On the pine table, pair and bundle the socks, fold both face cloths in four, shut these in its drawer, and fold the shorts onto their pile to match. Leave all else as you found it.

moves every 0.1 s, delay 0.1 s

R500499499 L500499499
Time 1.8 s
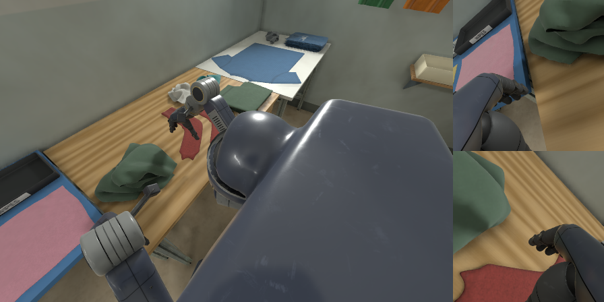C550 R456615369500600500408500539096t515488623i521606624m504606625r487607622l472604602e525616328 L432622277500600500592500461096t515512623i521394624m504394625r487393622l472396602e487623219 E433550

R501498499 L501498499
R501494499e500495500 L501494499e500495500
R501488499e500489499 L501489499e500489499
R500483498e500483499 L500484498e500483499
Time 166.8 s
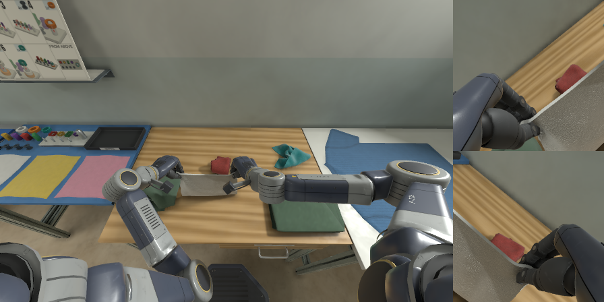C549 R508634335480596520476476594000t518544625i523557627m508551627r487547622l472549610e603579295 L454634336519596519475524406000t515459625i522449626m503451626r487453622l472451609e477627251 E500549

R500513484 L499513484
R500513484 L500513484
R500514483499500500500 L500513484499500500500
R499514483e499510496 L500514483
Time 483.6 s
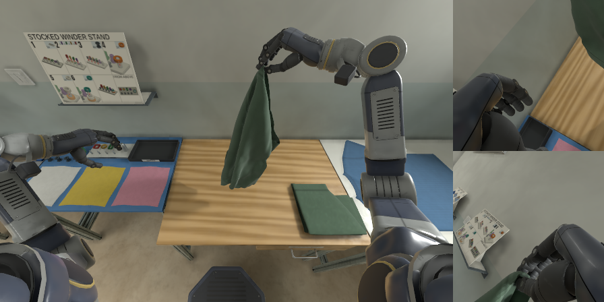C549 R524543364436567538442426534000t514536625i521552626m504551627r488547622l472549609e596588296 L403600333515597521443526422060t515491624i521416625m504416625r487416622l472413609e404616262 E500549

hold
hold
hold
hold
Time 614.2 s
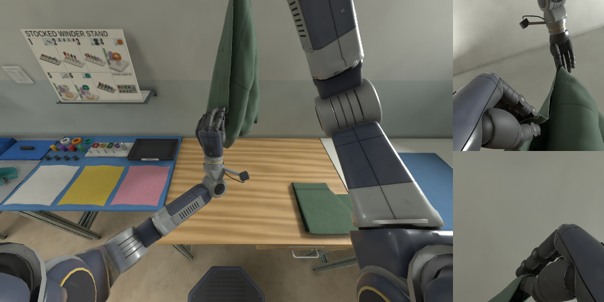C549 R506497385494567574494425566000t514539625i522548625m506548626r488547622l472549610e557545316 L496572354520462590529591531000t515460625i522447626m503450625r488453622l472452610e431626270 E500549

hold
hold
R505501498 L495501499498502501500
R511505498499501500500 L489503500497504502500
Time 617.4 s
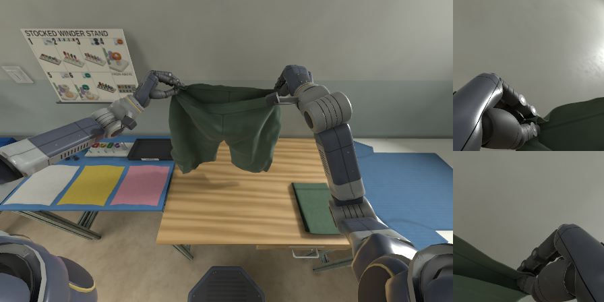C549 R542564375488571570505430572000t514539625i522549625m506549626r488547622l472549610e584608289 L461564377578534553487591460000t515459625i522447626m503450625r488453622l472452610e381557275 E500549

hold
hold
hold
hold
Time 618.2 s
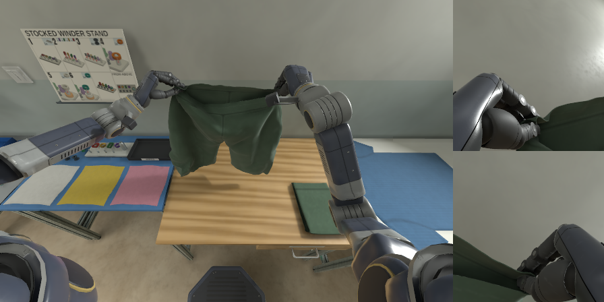C549 R542564375488571570505430572000t514539625i522549625m506549626r488547622l472549610e584608289 L461564377578534553487591460000t515459625i522447626m503450625r488453622l472452610e381557275 E500549

hold
hold
hold
hold
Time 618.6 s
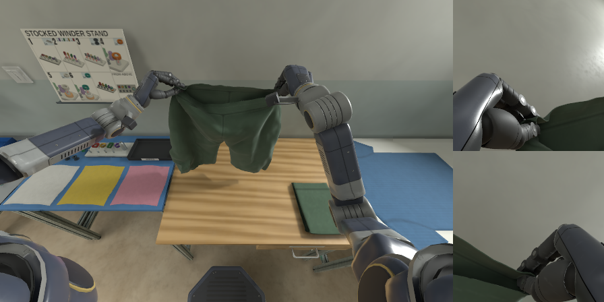C549 R542564375488571570505430572000t514539625i522549625m506549626r488547622l472549610e584608289 L461564377578534553487591460000t515459625i522447626m503450625r488453622l472452610e381557275 E500549

hold
hold
hold
hold
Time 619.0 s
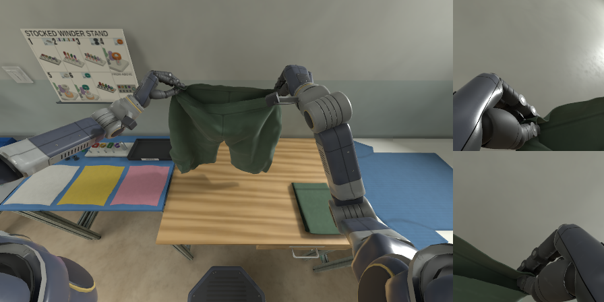C549 R542564375488571570505430572000t514539625i522549625m506549626r488547622l472549610e584608289 L461564377578534553487591460000t515459625i522447626m503450625r488453622l472452610e381557275 E500549

hold
hold
hold
hold
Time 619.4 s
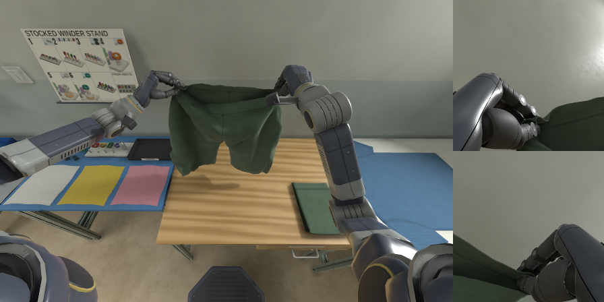C549 R542564375488571570505430572000t514539625i522549625m506549626r488547622l472549610e584608289 L461564377578534553487591460000t515459625i522447626m503450625r488453622l472452610e381557275 E500549

hold
hold
hold
hold
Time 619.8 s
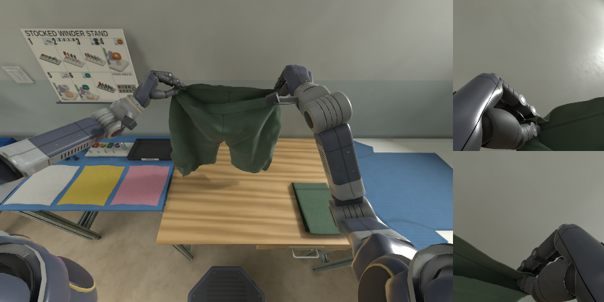C549 R542564375488571570505430572000t514539625i522549625m506549626r488547622l472549610e584608289 L461564377578534553487591460000t515459625i522447626m503450625r488453622l472452610e381557275 E500549

hold
hold
hold
hold
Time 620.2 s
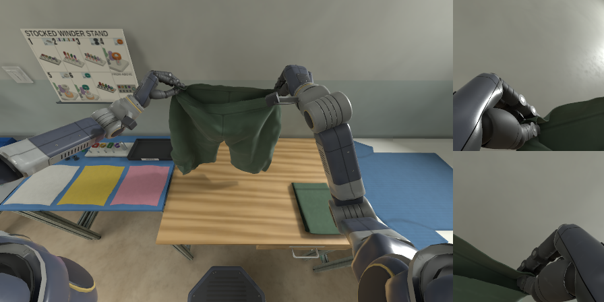C549 R542564375488571570505430572000t514539625i522549625m506549626r488547622l472549610e584608289 L461564377578534553487591460000t515459625i522447626m503450625r488453622l472452610e381557275 E500549

hold
hold
hold
hold
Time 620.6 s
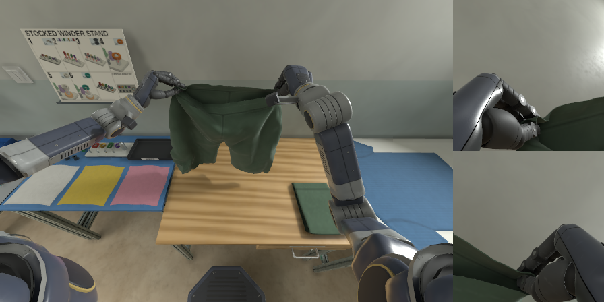C549 R542564375488571570505430572000t514539625i522549625m506549626r488547622l472549610e584608289 L461564377578534553487591460000t515459625i522447626m503450625r488453622l472452610e381557275 E500549

hold
hold
hold
hold
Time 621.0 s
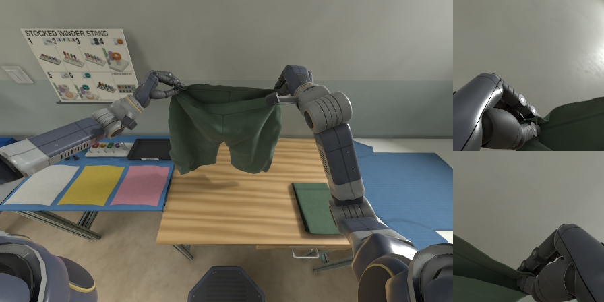C549 R542564375488571570505430572000t514539625i522549625m506549626r488547622l472549610e584608289 L461564377578534553487591460000t515459625i522447626m503450625r488453622l472452610e381557275 E500549

hold
hold
hold
hold
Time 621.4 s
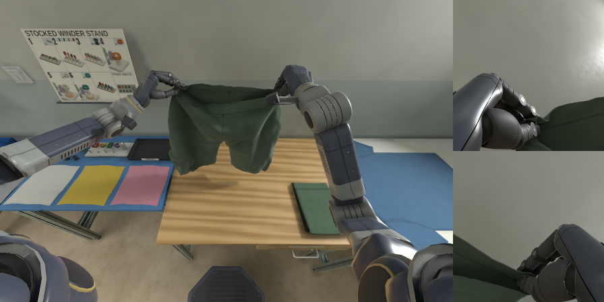C549 R542564375488571570505430572000t514539625i522549625m506549626r488547622l472549610e584608289 L461564377578534553487591460000t515459625i522447626m503450625r488453622l472452610e381557275 E500549

hold
hold
hold
hold
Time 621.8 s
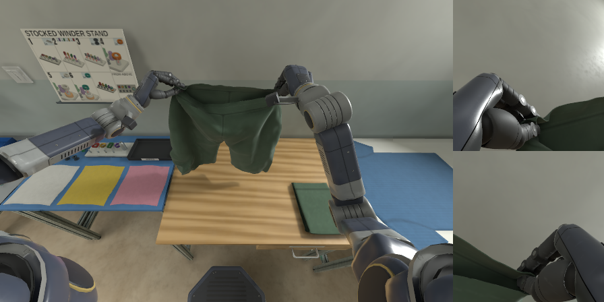C549 R542564375488571570505430572000t514539625i522549625m506549626r488547622l472549610e584608289 L461564377578534553487591460000t515459625i522447626m503450625r488453622l472452610e381557275 E500549

hold
hold
hold
hold
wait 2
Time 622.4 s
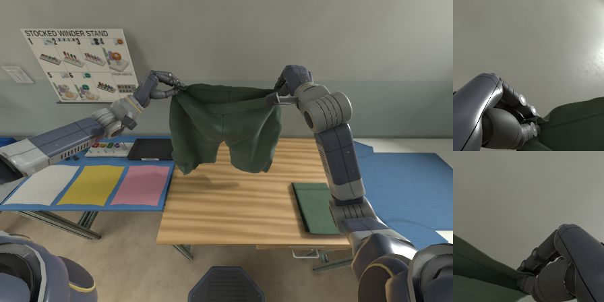C549 R542564375488571570505430572000t514539625i522549625m506549626r488547622l472549610e584608289 L461564377578534553487591460000t515459625i522447626m503450625r488453622l472452610e381557275 E500549

hold
hold
hold
hold
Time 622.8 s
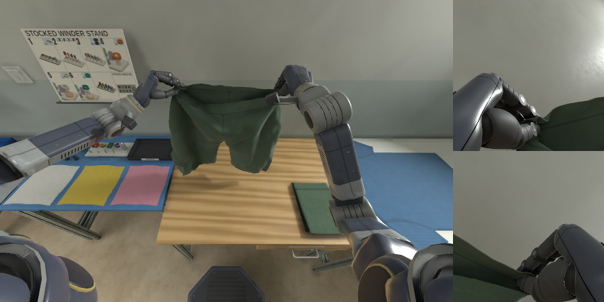C549 R542564375488571570505430572000t514539625i522549625m506549626r488547622l472549610e584608289 L461564377578534553487591460000t515459625i522447626m503450625r488453622l472452610e381557275 E500549

hold
hold
hold
hold
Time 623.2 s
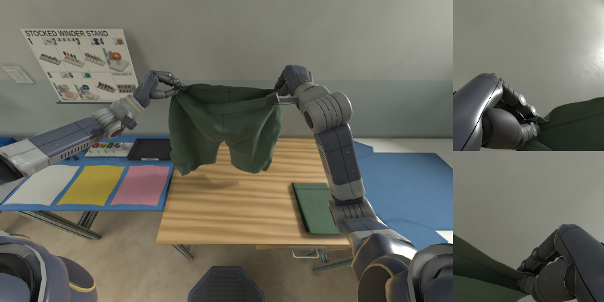C549 R542564375488571570505430572000t514539625i522549625m506549626r488547622l472549610e584608289 L461564377578534553487591460000t515459625i522447626m503450625r488453622l472452610e381557275 E500549

hold
hold
hold
hold
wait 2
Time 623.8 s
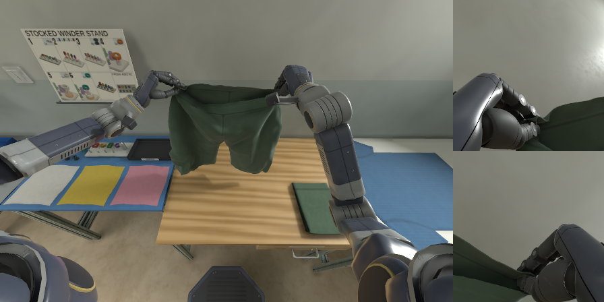C549 R542564375488571570505430572000t514539625i522549625m506549626r488547622l472549610e584608289 L461564377578534553487591460000t515459625i522447626m503450625r488453622l472452610e381557275 E500549

hold
hold
hold
hold
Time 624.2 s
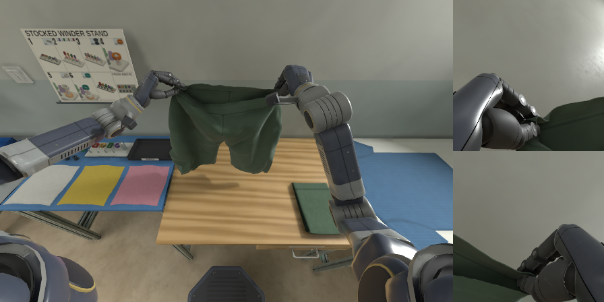C549 R542564375488571570505430572000t514539625i522549625m506549626r488547622l472549610e584608289 L461564377578534553487591460000t515459625i522447626m503450625r488453622l472452610e381557275 E500549

hold
hold
hold
hold
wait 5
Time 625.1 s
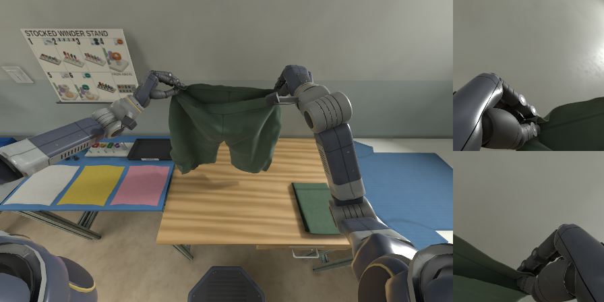C549 R542564375488571570505430572000t514539625i522549625m506549626r488547622l472549610e584608289 L461564377578534553487591460000t515459625i522447626m503450625r488453622l472452610e381557275 E500549

hold
hold
hold
hold
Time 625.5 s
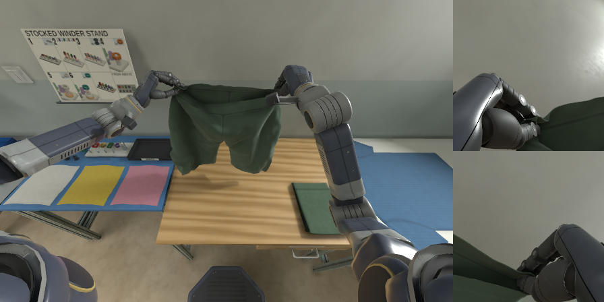C549 R542564375488571570505430572000t514539625i522549625m506549626r488547622l472549610e584608289 L461564377578534553487591460000t515459625i522447626m503450625r488453622l472452610e381557275 E500549

hold
hold
hold
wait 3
R504499503 L502499503500499500500
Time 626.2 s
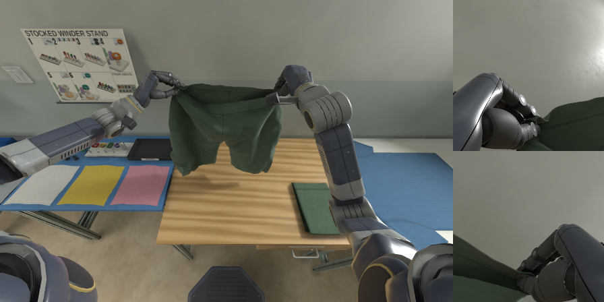C549 R542564375488571570505430572000t514539625i522549625m506549626r488547622l472549610e584608289 L461564377578534553487591460000t515459625i522447626m503450625r488453622l472452610e381557275 E500549

R507499509501500500500 L505499508500498501500
R510499517 L508500515500496502500e509501516
R513500522502499500500 L510500522500495502500
R514500525 L511500525500495502500
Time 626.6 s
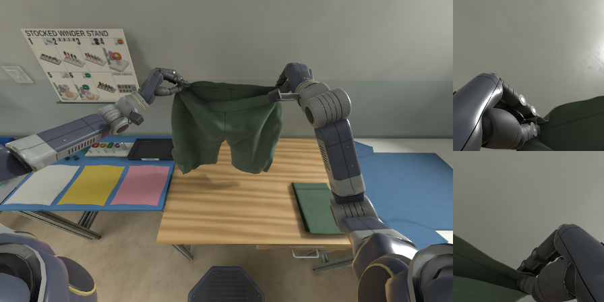C549 R546564382488569571505429570000t514539625i522549625m506549626r488547622l472549610e585607289 L464564384575536556487590459000t515459625i522447626m503450625r488453622l472452610e384557281 E500549

R514500526502499500500 L511501525500495502500
R513500525503498499500 L509501524500494503500
R511500524503499499500e505492504 L507501523500494503500
R510500524503499500500 L506501523500494502500
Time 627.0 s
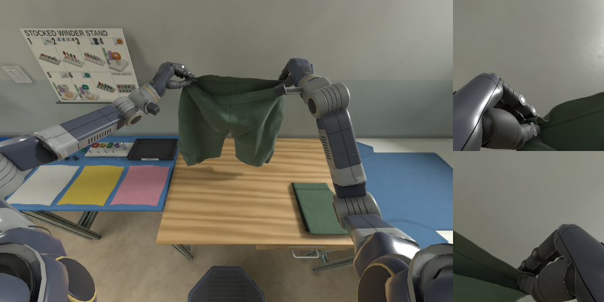C549 R550565393486568572503427569000t514539625i522549625m506549626r488547622l472549610e586606290 L468565394570538560487590458000t515459625i522447626m503450625r488453622l472452610e388559287 E500549

R509501524503499500500 L505502523500494502500
R507502524502499500500 L504503523499494503500
R506502524502499500500 L502504524499494503500
R504504525 L500505525
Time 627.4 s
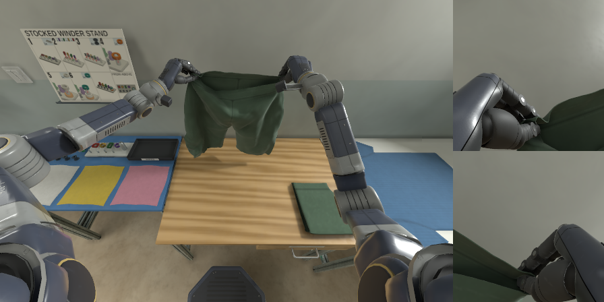C549 R552567404485565574501425566000t514539625i522549625m506549626r488547622l472549610e586602292 L470566405564541564487589456000t515459625i522447626m503450625r488453622l472452610e394561294 E500549

R503507526 L499509525
R503511526501500499500 L498513525501498501500
R502515523 L498517523e526502518
R502516515 L498519515e521506514
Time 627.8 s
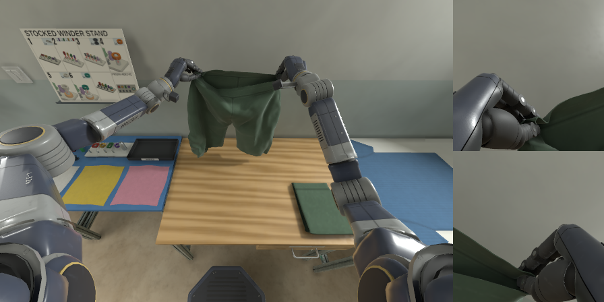C549 R552572416485565575500424566000t514539625i522549625m506549626r488547622l472549610e584599296 L471571417562542566487589456000t515459625i522447626m503450625r488453622l472452610e403561302 E500549

R503516506 L497519506e513510507
R502517497500499500500 L497520496499499501500e504511502
R501516489 L497519488
R502519483500499500500 L497521482500500501500
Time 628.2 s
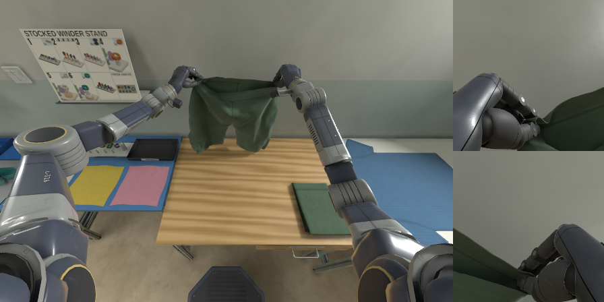C549 R552580418484565575500424566000t514539625i522549625m506549626r488547622l472549610e583601295 L471579419562543566487588455000t515459625i522447626m503450625r488453622l472452610e408564305 E500549

R502520480499498499500 L497522479500500502500
R502520477 L497523477
R501520476499498500500 L497523475
R501521475e506515478 L497523474500500501500
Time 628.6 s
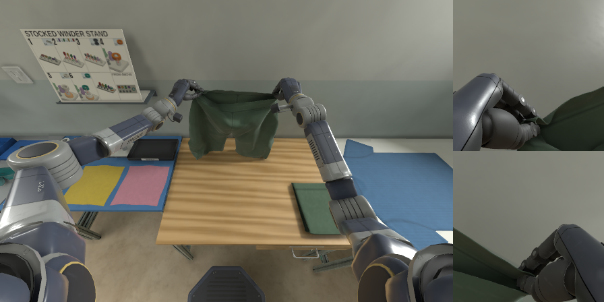C549 R552590409483565574498425566000t514539625i522549625m506549626r488547622l472549610e584608288 L471589411562544566485588455000t515459625i522447626m503450625r488453622l472452610e403571300 E500549

R502520475500498500500 L498522474499500502500
R502519477499498499500 L498521475499500502500
R502519479499498499500 L498520477
R502520479499498499500 L498521479500500501500e493510488
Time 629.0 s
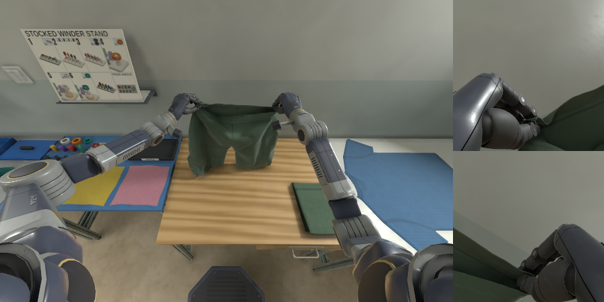C549 R552600398480566573495425566000t515539625i522549625m506549626r488547622l472549610e586617275 L470600400561545565483587454000t515459625i522447626m503450625r488453622l472452610e396581291 E500549

R502520480499497499500 L498521479500501502500e494509489
R502519480499497500500 L498520479e494511488
R502519480499498500500 L498520478499500502500
R502518480499498499500 L498520478499500502500
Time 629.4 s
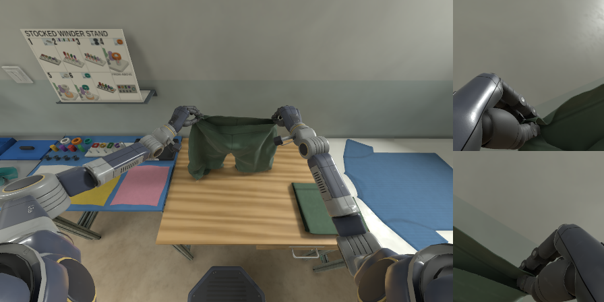C549 R552608391478567571493426567000t515539625i522549625m506549626r488547622l472549610e587620268 L470607392561547564481587454000t515459625i522447626m503450625r488453622l472452610e394584287 E500549

R502518479499497499500 L498519478500500502500
R502519479499497500500 L498519478500500502500
R503519480499498499500 L499520479499501502500
R503519479499498499500 L499519479
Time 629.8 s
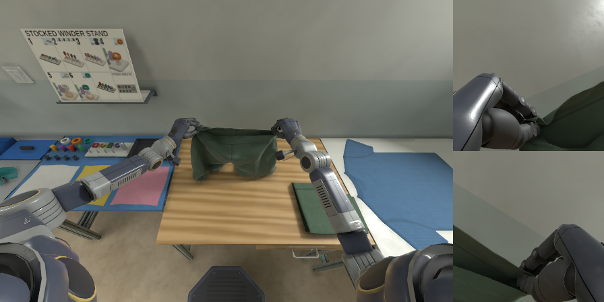C549 R552617381476567570490427567000t515539625i522549625m506549626r488547622l472549610e588623256 L470617383560549563478586453000t515459625i522447626m503450625r488453622l472452610e391590280 E500549

R502519479499497499500 L498519478500500502500
R502518480499497499500 L499518478500500502500
R503517481499497499500 L499517480
R503513485 L499513485500500501500
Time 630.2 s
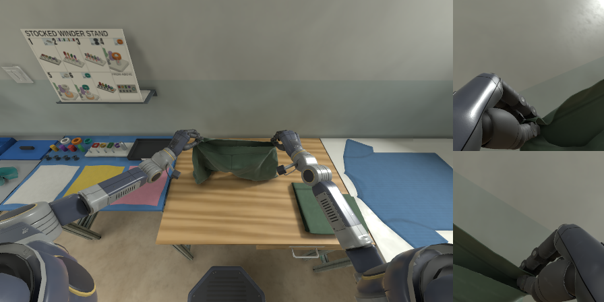C549 R552625374474568569487427567000t515539625i522549625m506549626r488547622l472549610e591622249 L470625375560550562477585453000t515459625i522447626m503450625r488453622l472452610e390594275 E500549

R503509490 L499508490
R503504495499499500500 L499504494500500501500
R503501498
R502500499499500499500
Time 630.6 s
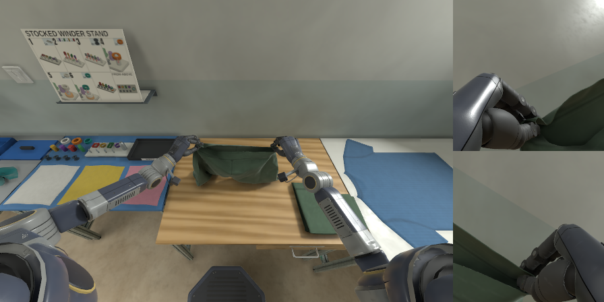C549 R552628370473568568486427567000t515539625i522549625m506549626r488547622l472549610e596620245 L470628372560551562476585453000t515459625i522447626m503450625r488453622l472452610e390596272 E500549

hold
hold
hold
R503500499
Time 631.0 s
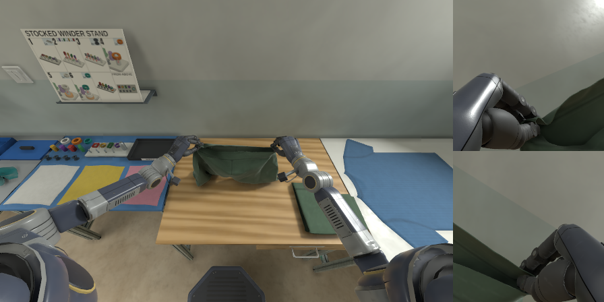C549 R552628370473569567485428568000t515539625i522549625m506549626r488547622l472549610e595620245 L470628372560551562476585453000t515459625i522447626m503450625r488453622l472452610e390596272 E500549

hold
hold
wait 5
R502499499
Re503501502 L498498499e498499501
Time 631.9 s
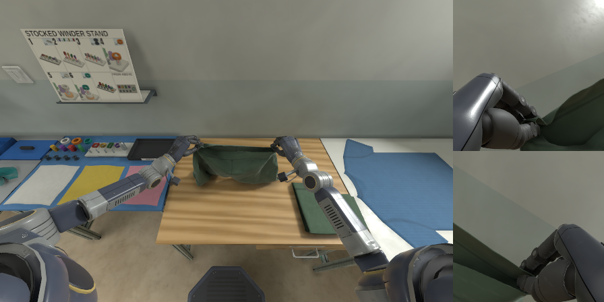C549 R552628370473569567485428568000t515539625i522549625m506549626r488547622l472549610e595620245 L470628372560551562476585453000t515459625i522447626m503450625r488453622l472452610e390596272 E500549

Re503506502 Le497502501
Re500511502 L499498498e497506499
Re498514503 Le496508498
Re498515503 Le496509498
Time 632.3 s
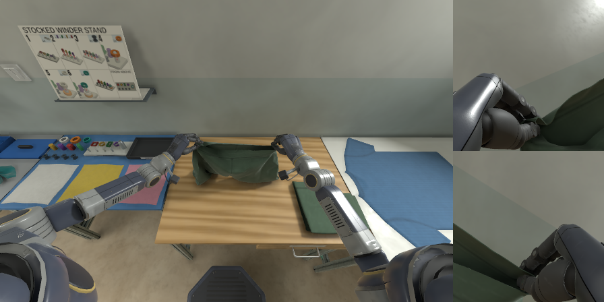C549 R552624370473569567485428568000t515539625i522549625m506549626r488547622l472549610e595620245 L470625372560551562476585453000t515459625i522447626m503450625r488453622l472452610e389593272 E500549

R503498499e498517504 Le496510498
Re499519505 L499498499e495511498
Re500520507 Le495513498
Re501519507 Le495513498
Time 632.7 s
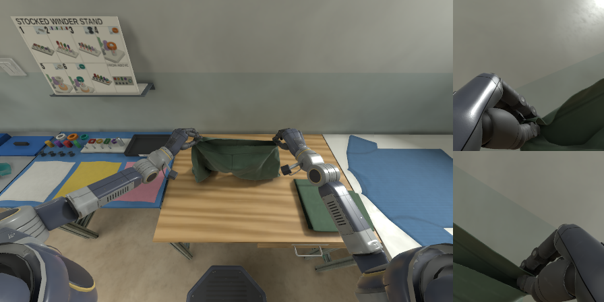C549 R552616370473569567485428568000t515539625i522549625m506549626r488547622l472549610e593622247 L470616372560551562476585453000t515459625i522447626m503450625r488453622l472452610e386590271 E500549

Re502518508 Le496512498
Re503517509 Le496512498
Re505516509 Le496513499
Re506515510 Le496513499
